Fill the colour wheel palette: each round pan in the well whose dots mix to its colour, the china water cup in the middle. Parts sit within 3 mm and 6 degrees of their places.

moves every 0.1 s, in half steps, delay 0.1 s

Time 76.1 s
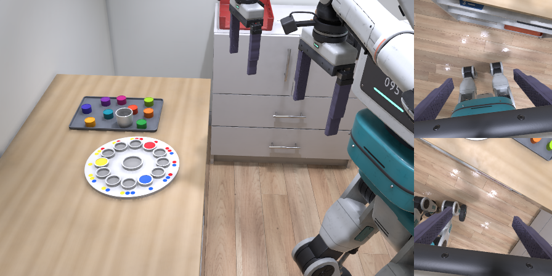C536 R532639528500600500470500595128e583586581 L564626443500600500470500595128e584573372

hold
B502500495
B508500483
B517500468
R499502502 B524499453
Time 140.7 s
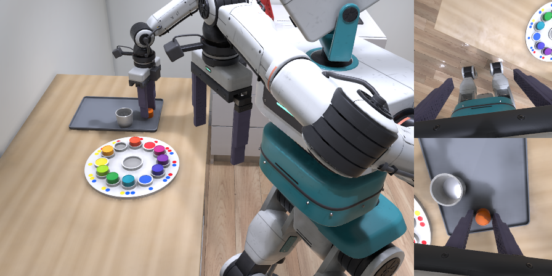C536 R460695548500600500534500594041e522590567 L512626418500600500450500586128e547573353

R500500500500500500490
R500500500500500500490
R500500500500500500490
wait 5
R500488500
R500472498500498500500
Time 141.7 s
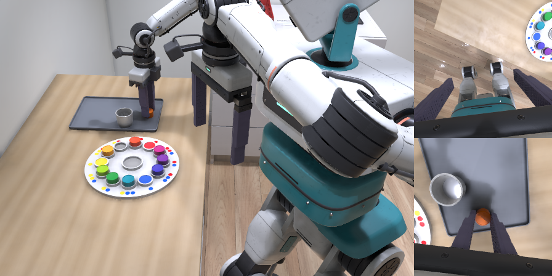C536 R460695548500600500534500594030e522590567 L512626418500600500450500586128e547573353

R494454485500492500500
R490444467500486500500
R482452443500478500500
R472468418500474500500e461532499
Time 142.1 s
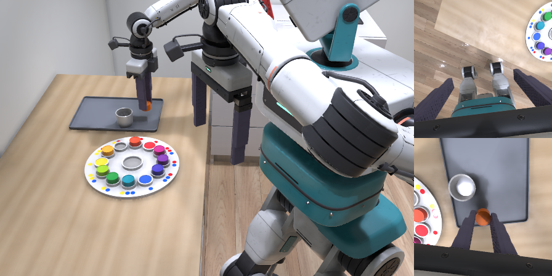C536 R458685543500600500526500596030e523589567 L512626418500600500450500586128e547573353

R467482407500474498500
R466492403500474500500
R468500401498474500500
R468506403498474500500
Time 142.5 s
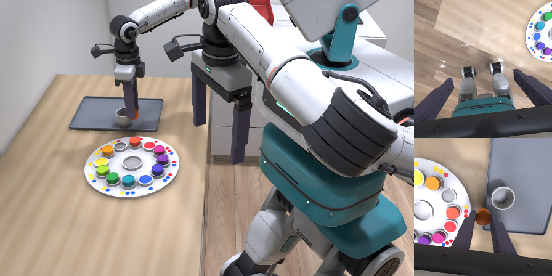C536 R451681522500600501506499600030e512598566 L512626418500600500450500586128e547573353

R470514410500474500500
R474522424500474500500
R484524448498480500500
R492522475499486502500
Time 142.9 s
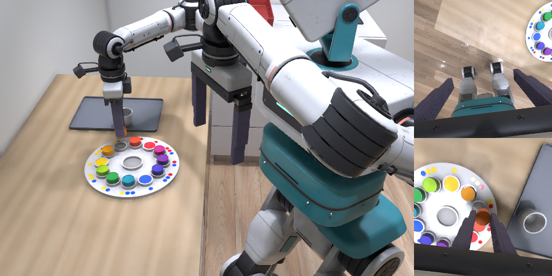C536 R444685504501600500486500599030e496615560 L512626418500600500450500586128e547573353

R498514492
R500506498500498500500
R500500500
hold
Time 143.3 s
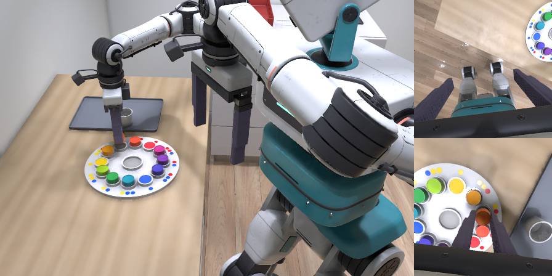C536 R444687502500600500482500598030e494618558 L512626418500600500450500586128e547573353

hold
hold
R502512501
R502526501
R502528500
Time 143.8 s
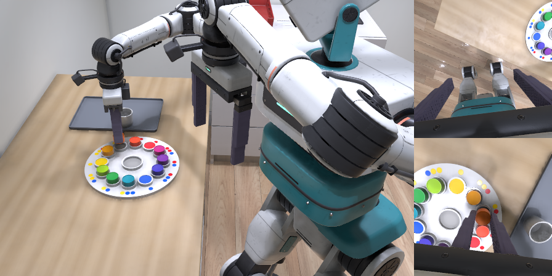C536 R444688502500600500482500598030e494618558 L512626418500600500450500586128e547573353

R500524500
R500516500
R500510500500500500512
hold
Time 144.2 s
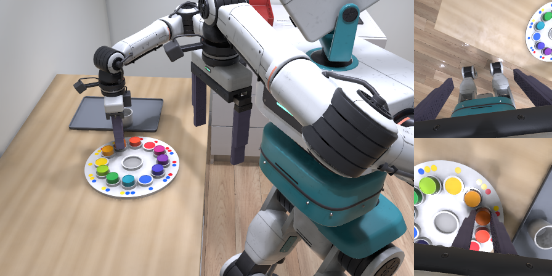C536 R444693502500600500482500598030e494619558 L512626418500600500450500586128e547573353

hold
hold
hold
hold
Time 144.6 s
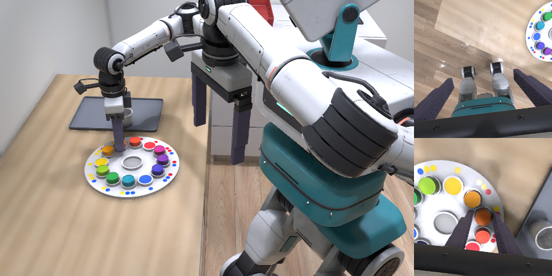C536 R444694502500600500482500598042e494619558 L512626418500600500450500586128e547573353

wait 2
R500490500
R500476502500500500524
R498456511500506500500
R498444525500514500500
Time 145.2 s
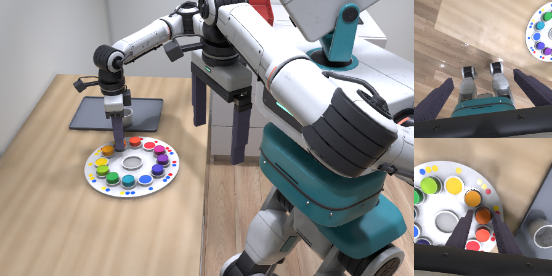C536 R444691502500600500482500598042e494619558 L512626418500600500450500586128e547573353

R496450550500518500500
R495464573500520500500
R494480588500522500500
R494494594500522500500
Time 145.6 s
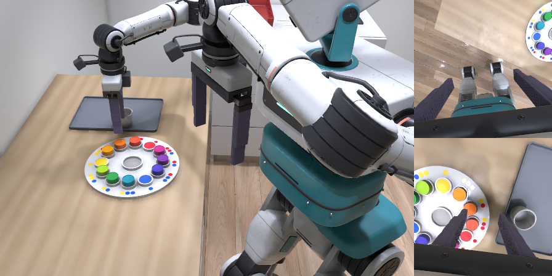C536 R443681513500600500495500600066e500610562 L512626418500600500450500586128e547573353

R492504588500522500500e536466514
R494508578500522500500
R494510553500516500500
R497512532502512500500
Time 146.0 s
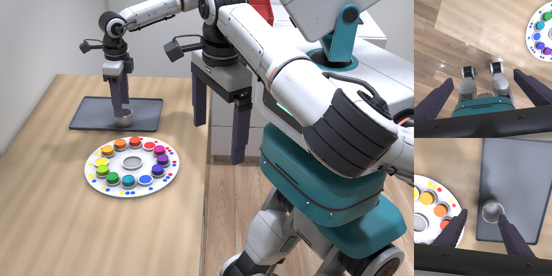C536 R442681532500600499512501599066e509601566 L512626418500600500450500586128e547573353

R499510513
R501504504
hold
hold
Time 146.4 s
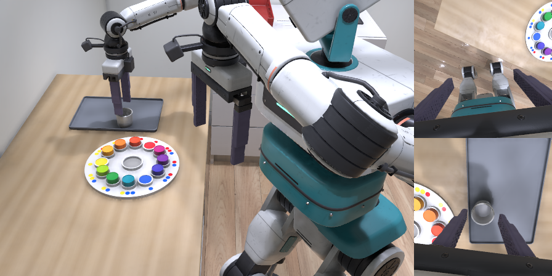C536 R442683536500600500517500599066e509600566 L512626418500600500450500586128e547573353

R500520498
R500538498
R501540498
R502534500
